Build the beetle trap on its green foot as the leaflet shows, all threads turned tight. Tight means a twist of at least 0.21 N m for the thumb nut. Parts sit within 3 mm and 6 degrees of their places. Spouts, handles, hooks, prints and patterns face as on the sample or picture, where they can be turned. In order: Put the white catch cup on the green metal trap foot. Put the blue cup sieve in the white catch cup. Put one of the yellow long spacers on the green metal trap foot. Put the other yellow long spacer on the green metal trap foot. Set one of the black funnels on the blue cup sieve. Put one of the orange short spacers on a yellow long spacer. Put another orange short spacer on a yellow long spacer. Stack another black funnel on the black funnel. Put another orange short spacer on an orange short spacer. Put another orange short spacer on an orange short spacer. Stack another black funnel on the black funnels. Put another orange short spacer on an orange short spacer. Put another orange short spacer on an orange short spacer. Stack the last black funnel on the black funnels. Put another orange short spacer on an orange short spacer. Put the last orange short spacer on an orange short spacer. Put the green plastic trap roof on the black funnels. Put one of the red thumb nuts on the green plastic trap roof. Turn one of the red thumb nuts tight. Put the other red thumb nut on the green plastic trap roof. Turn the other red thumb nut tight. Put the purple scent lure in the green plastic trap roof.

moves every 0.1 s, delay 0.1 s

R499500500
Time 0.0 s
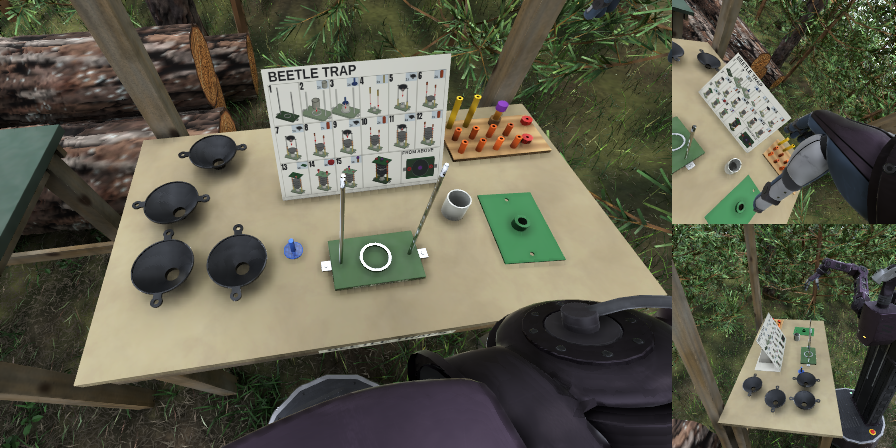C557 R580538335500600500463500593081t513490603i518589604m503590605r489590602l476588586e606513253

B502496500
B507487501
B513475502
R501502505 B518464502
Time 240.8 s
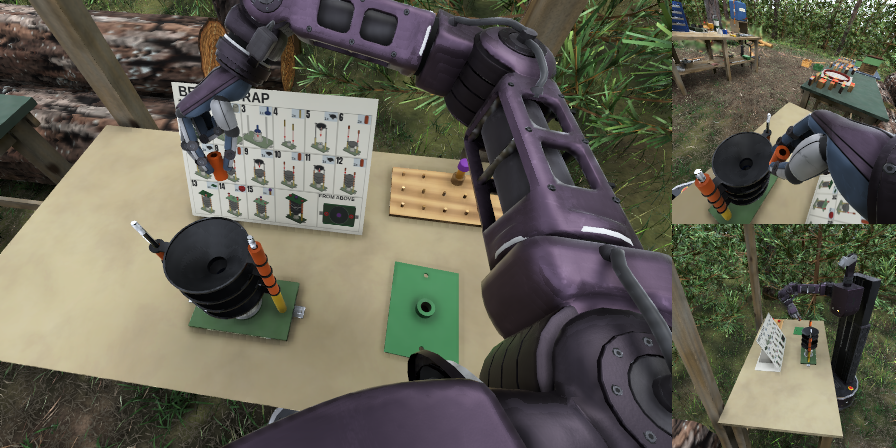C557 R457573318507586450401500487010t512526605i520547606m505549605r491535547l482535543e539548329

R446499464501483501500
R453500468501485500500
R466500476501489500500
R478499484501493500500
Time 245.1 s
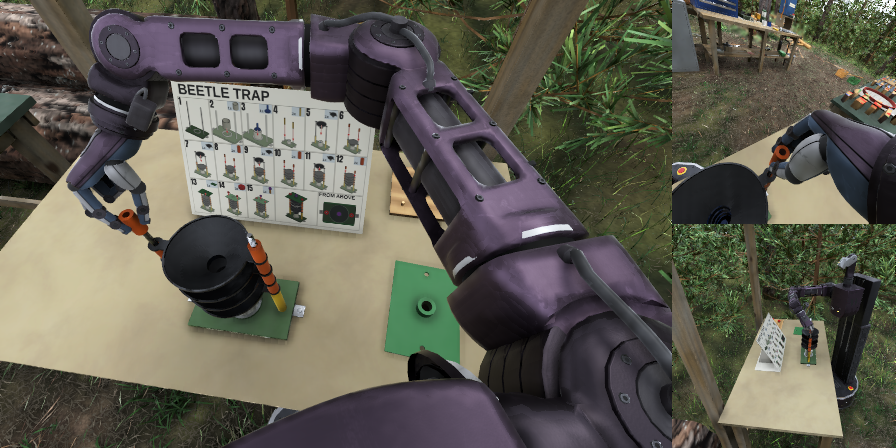C557 R436582305516593466407502463009t512526605i520547606m505549605r491536547l482535543e516545326

R499501499
hold
hold
hold
R500504499
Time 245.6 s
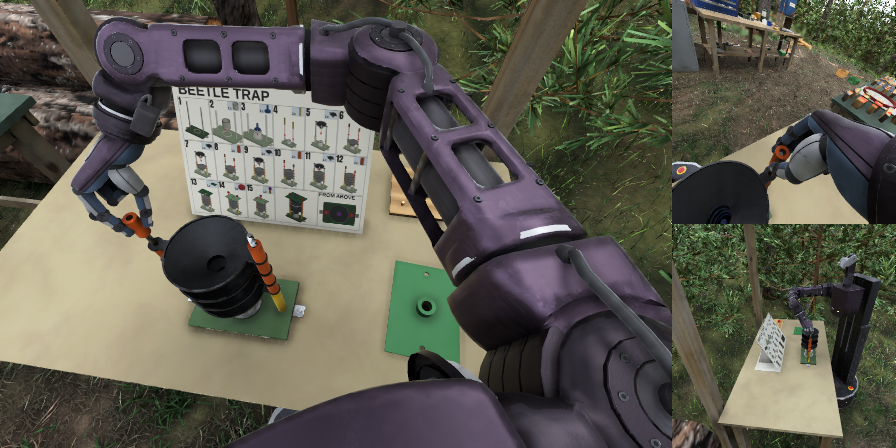C557 R436583305516593466407502463009t512526605i520547606m505549605r491536547l482535543e516545326

R500509499
R500514499
R500516498
R500515498
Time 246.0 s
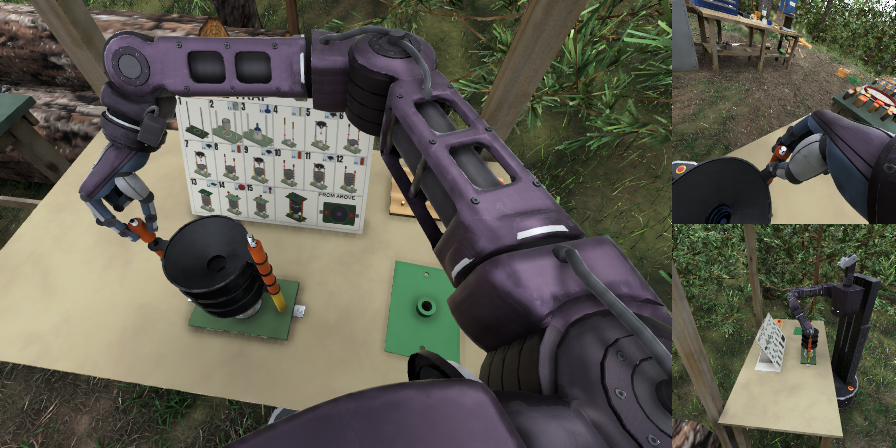C557 R436588305516593465407502464009t512526605i520547606m505549605r491536547l482535543e516548326

R500511498
R499505499
hold
hold
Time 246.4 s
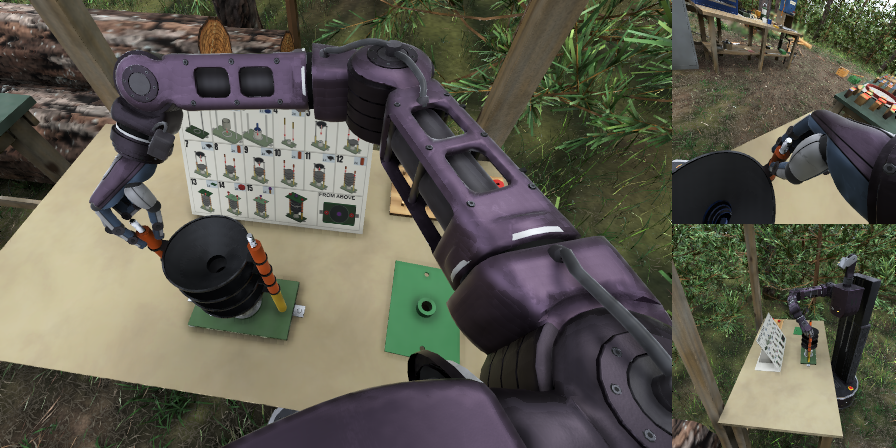C557 R436590305516593466407502463009t512526605i520547606m505549605r491536547l482535543e516550326

hold
Rt500507498i499496499m500497499
Rt499500500i500499500m500499500
Rt500498500i500502500m500502500
Rt500496500i500504500m500504500
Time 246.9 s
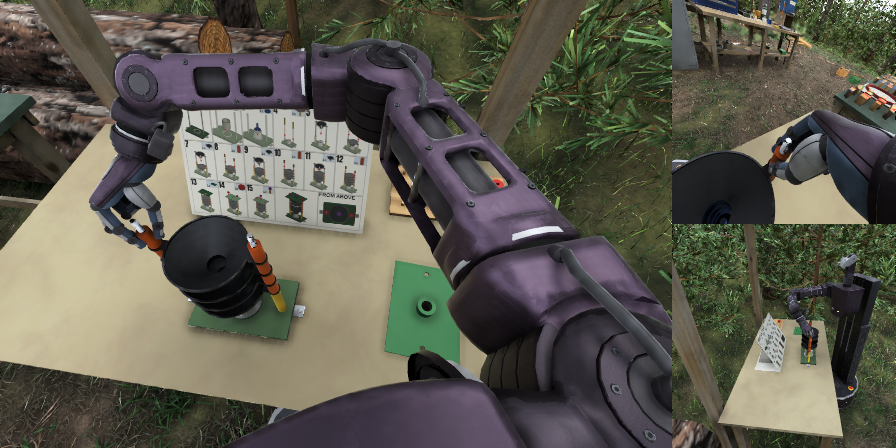C557 R436590305516593466407502463012t512524605i521547606m505550605r491536547l482535543e516550326

Rt501491500i501515500m500511500r500500501l500500501
R500500498t501479499i500525498m500524499r500498505l501498502
Rt501484500i499522499m500520500r500499504l500498504
Ri499513499r500498504l500499503
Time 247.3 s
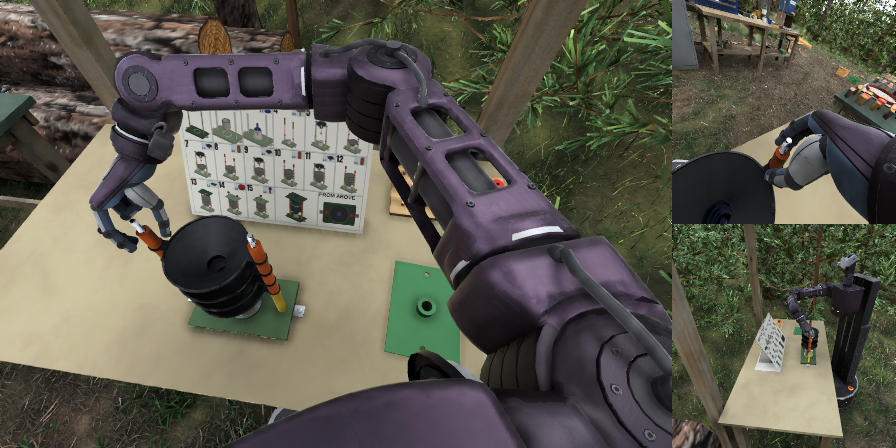C557 R436591304516593466407502463049t513508605i521569605m505569605r491534550l482533545e516550326

Rt500498500m501503500r500500504l500500502
Rr500500504l500501503
hold
Rl500500501
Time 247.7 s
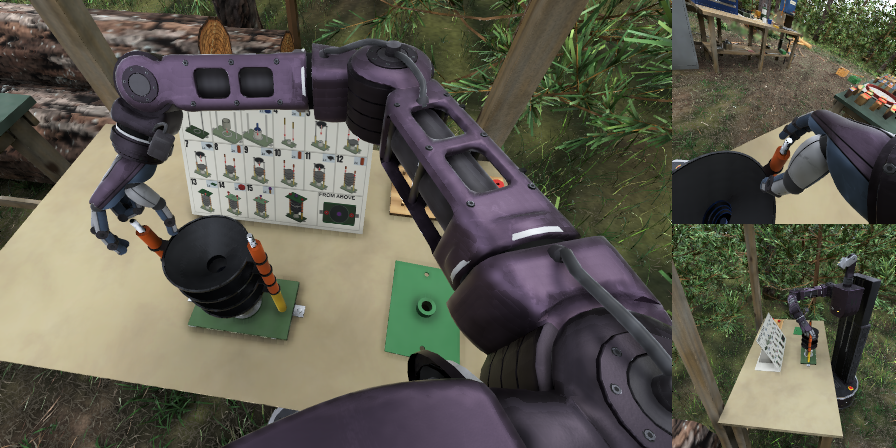C557 R436591304516593465407502463054t513506605i520573605m506573605r491534555l482534549e516550326

Rr500500501l500500501
hold
R499496500
R498490503e498491500
R499479506500499501500
R501467510501497501500
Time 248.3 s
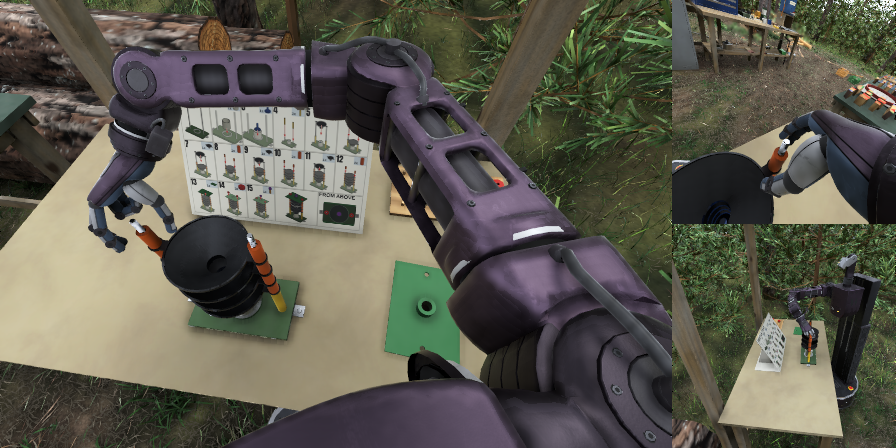C557 R436588305516593465407502463054t513506605i520573605m506573605r491534555l481534549e516547326

R510457514504492502500l501499500e502476500
R522450517506487503500e510461500
R537456516508484505500e526459502
R551468513508482506500l500500501e540466503
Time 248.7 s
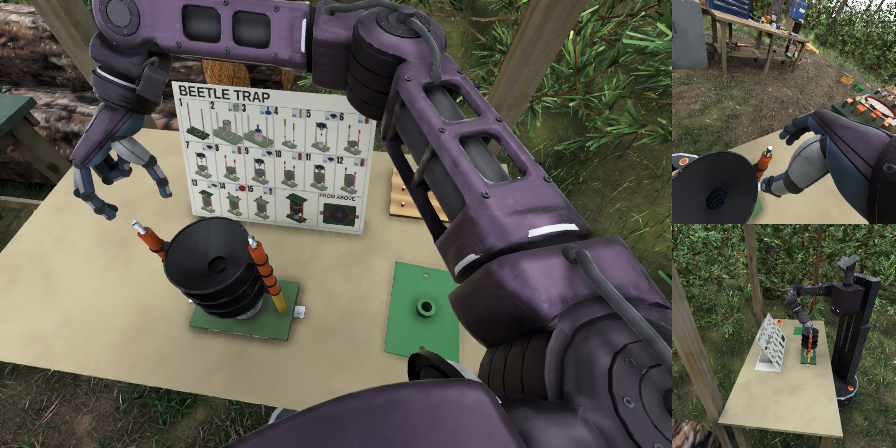C557 R442572312516595473412501452054t513506605i520573605m506573605r491534555l482533549e520536326

R561487508508482505500e551482504
R564505503506484505500e557491502
R563519498505486504500e560502500
R561526495504488504500e559509497
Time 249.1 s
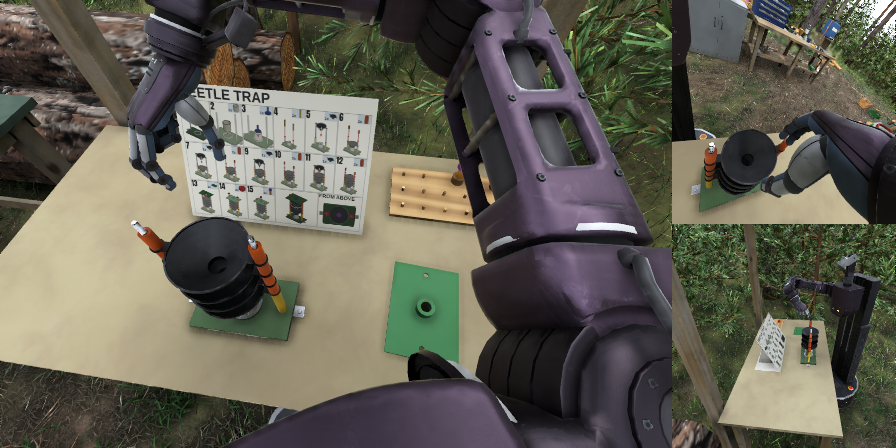C557 R465568315513598486426500433054t513506605i520573605m506573605r491534556l482533550e542531327

R560532492504489503500
R557535490503491503500
R556538488503491503500
R555539488502492503500
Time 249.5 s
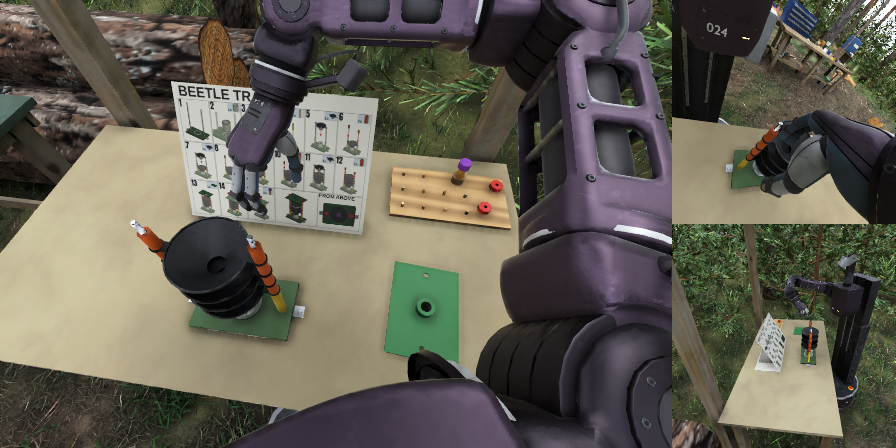C557 R488581313509599493436500423054t513506605i520573605m506573605r491534556l482533550e565539323

R553541488502492503500
R551543488502493502500e545520476
R548545487502494502500e541517474
R546547487501495501500e536516473
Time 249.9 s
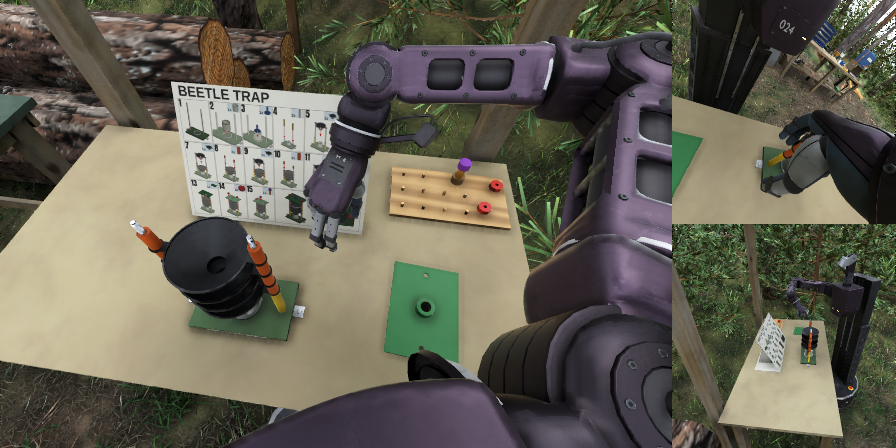C557 R509598309505600497444500417054t513506605i520573605m506573605r491534556l482533550e583547314

R544548488501496501500
R543550488501496501500
R541550488501496501500
R541550487501496501500
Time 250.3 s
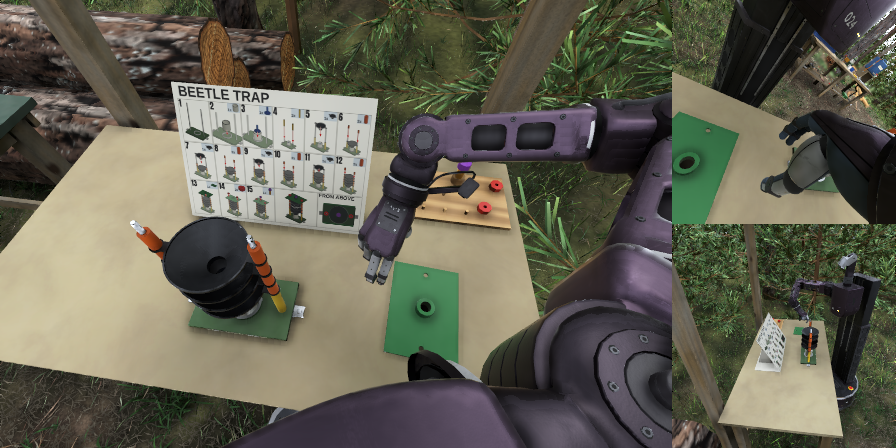C557 R527618304502600498449499414054t513506605i520573605m506573605r491534556l482533550e594554303

R540548488501497501500
R538545489502497501500
R530536492502497501500
R520524494
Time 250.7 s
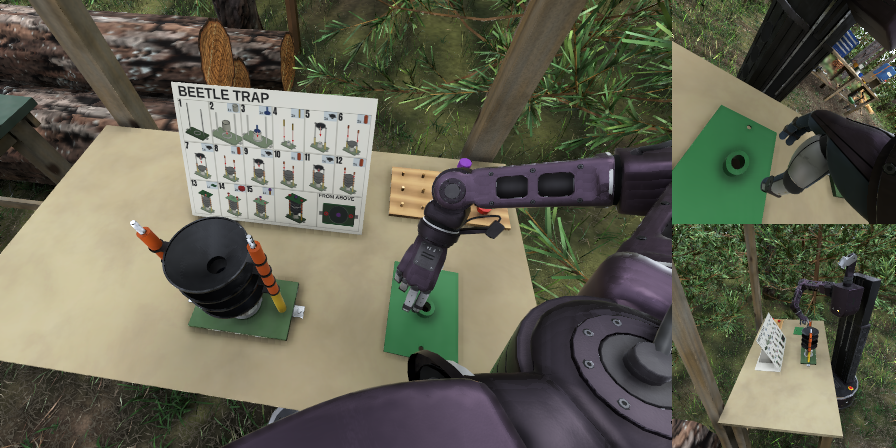C557 R543637299500600499453500412054t513506605i520573605m506573605r491534556l482533550e600557296

R510513497
R504506498
R500501499500500500500
hold
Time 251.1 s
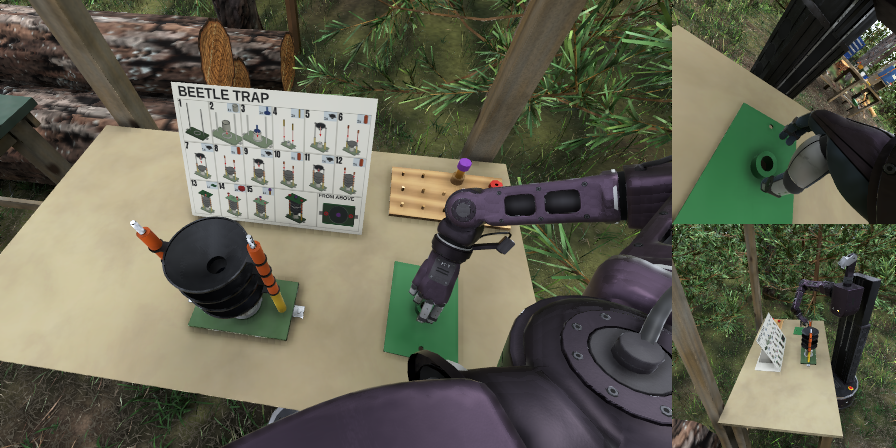C557 R547642298500600500454500411054t513506605i520573605m506573605r491534556l482533550e600557295

R499499500
R499500500t500504500i500495500m500495500
R499504501
R498510501i500495500m500495500
R498517501t500504500i500495500m500495500
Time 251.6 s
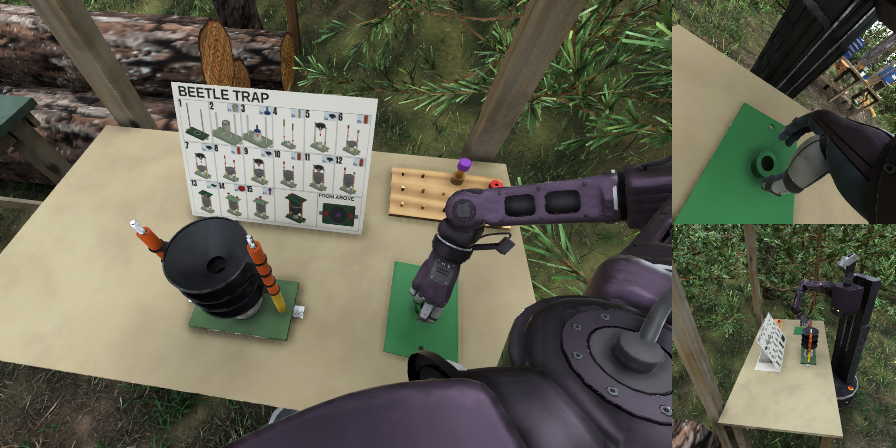C557 R547643299500600500454500411047t513509605i520569605m506569605r491534556l482533550e599558296

R499521501t500504500i500495500m500495500
R499519501i500495500m500495500
R499514500t500504500i500495500m500495500
R499507499t500504500i500495500m500495500
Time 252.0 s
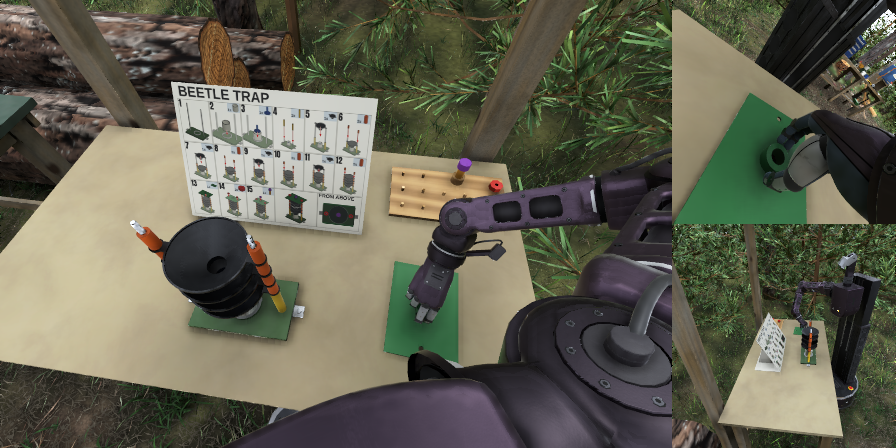C557 R547650299500600500454500411038t513513605i520563605m506563605r491534556l482533550e597562299

Rt500504500i500495500m500495500
Rt500505500i500495500m500495500
Rt500501500i500499500m500497500
Rt500509498i499496499m500497499r500500499l500500499
Rt501518496i499493498m499493497r500500497l501500498
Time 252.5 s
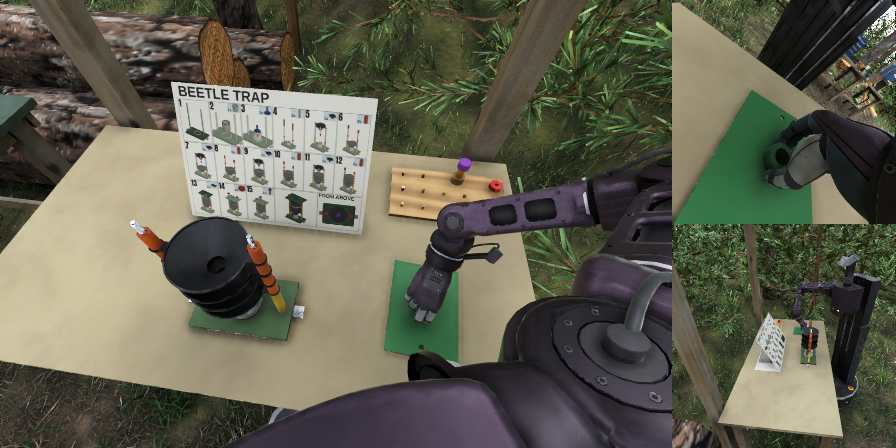C557 R547652299500600500454500411030t513516605i520559606m506558606r491534555l482533550e596562299

Rt502524493i498489497m499490496
R499499500l501500498
R499492500t502523494i499488497m500488496r500500498l501500498
R499483500i499488497r500500498
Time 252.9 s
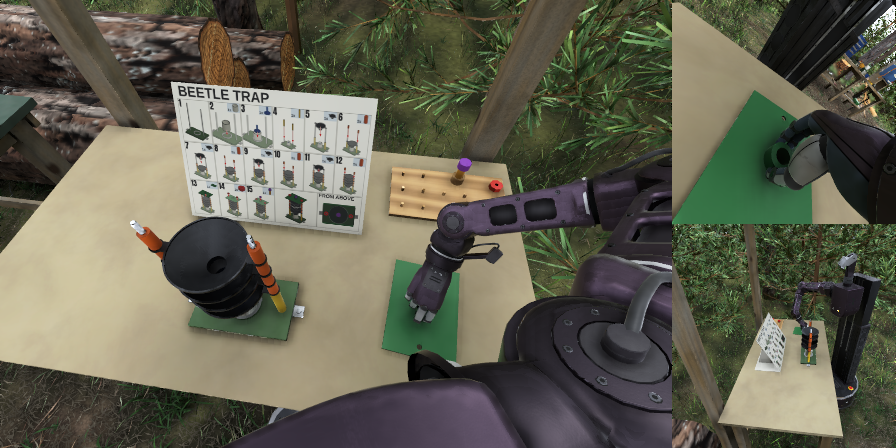C557 R547651299500600500454500411027t513518604i520558605m505558605r492534553l483533548e597562299

R495469499500502500500r500500498l500500498
R490456499500506500500t501523493r500500498l500500498
R481447500500511500500
R473442500500516500500r500500498l500500498
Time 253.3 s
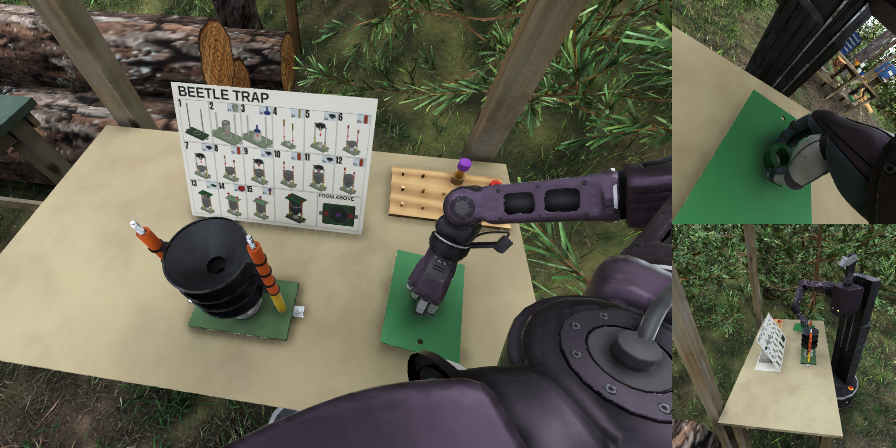C557 R543635299500600500447500415027t513518605i520557605m505558605r492534550l482533545e601556294

R468441500500519500500
R467441500499520500500
R467441501499520500500r500501498l500501499
R467441501499520500500
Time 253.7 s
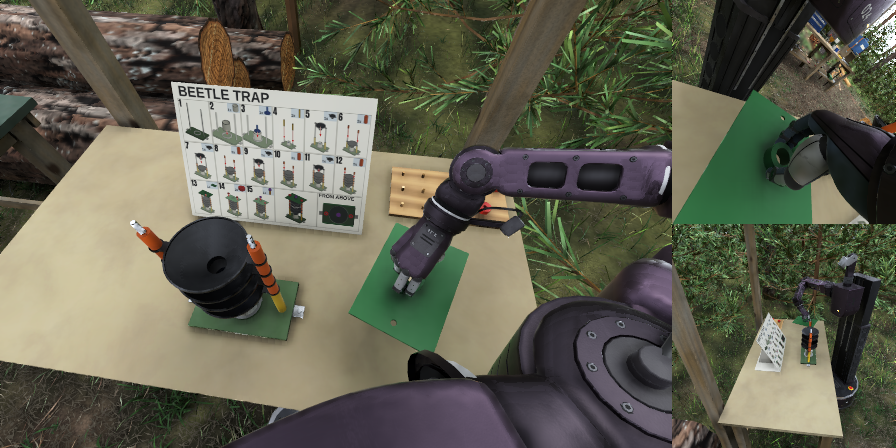C557 R531611299500600500427500432027t513518604i520557605m505558606r492534549l482533544e603551291

R467441500500520501500
R466441500500521501500
R467441500499521500500
R466441501499520500500e485479520
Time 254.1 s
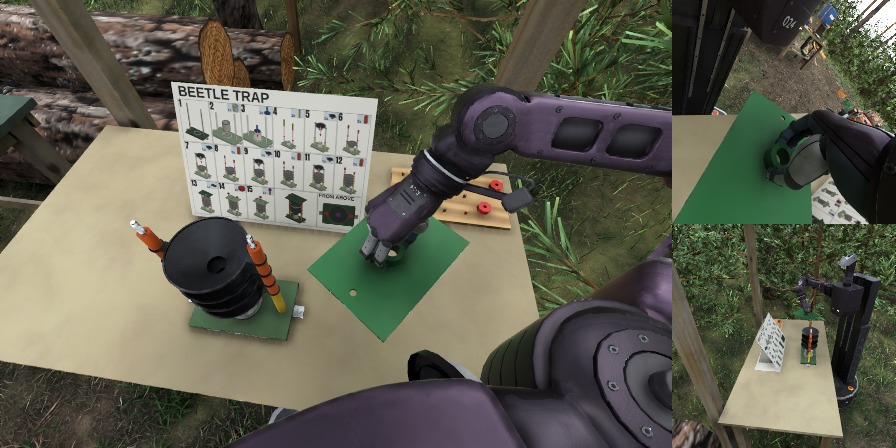C557 R518588300500600501411501455027t513518604i520557605m505558606r492535547l482534543e601548296

R466442501499520501500
R464444501500521501500
R455453500499523500500
R446466500499524500500
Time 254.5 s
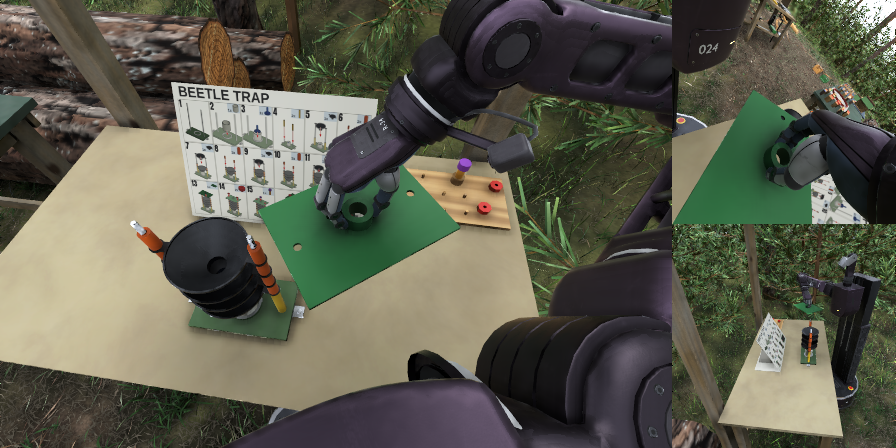C557 R504566300500600500402500482027t513518604i520557605m505558606r492535547l482534543e590536307

R438487501500524500500e446465533
R435504501500523501500
R435516501500522501500
R437521501500521501500
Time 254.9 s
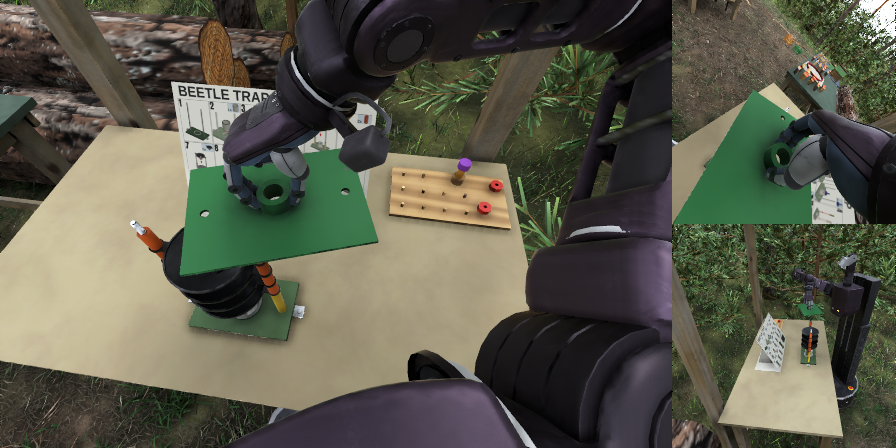C557 R479565301501600500401501514027t513518604i520557605m505558606r492535547l482534543e566524319

R441522501500519501500
R447521500500517501500
R461516500500513501500
R476510500500509501500
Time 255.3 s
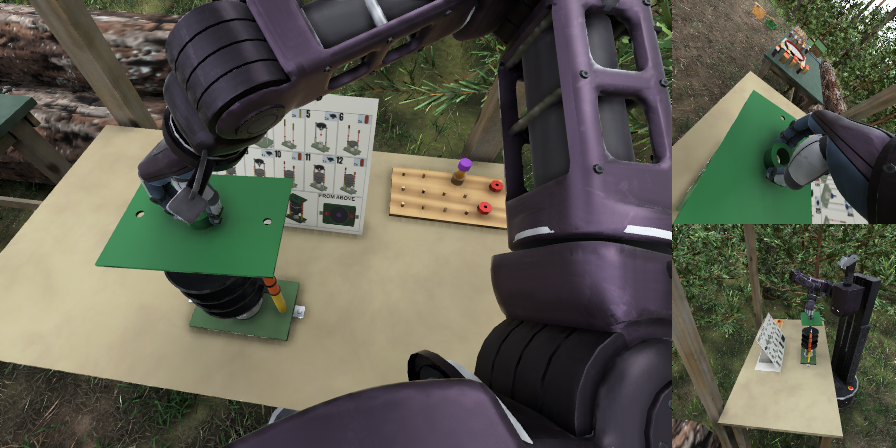C557 R459572301500600500407500536027t513518604i520557605m505558606r492535547l482534543e541522324

R489505500
hold
R500500499501500500500
R500500499
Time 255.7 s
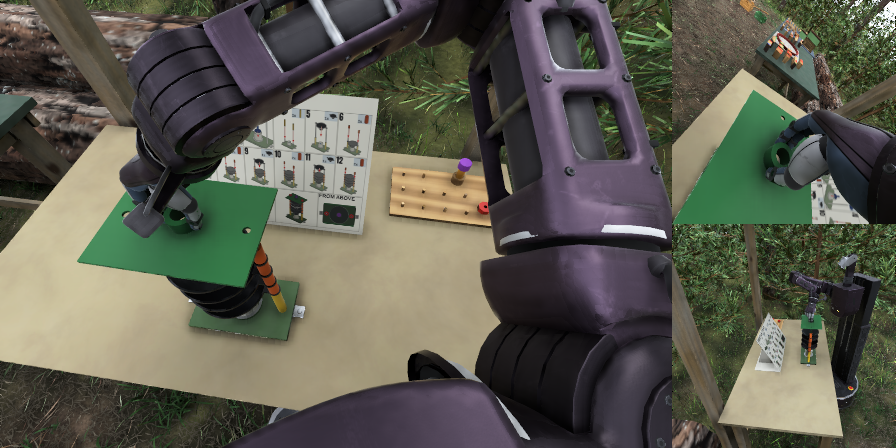C557 R456574301500600500408500540027t513518604i520557605m505558606r492535547l482534543e537523324

hold
R499502500
R498506500500499500500m500487495r500501499l500501499
R498509500
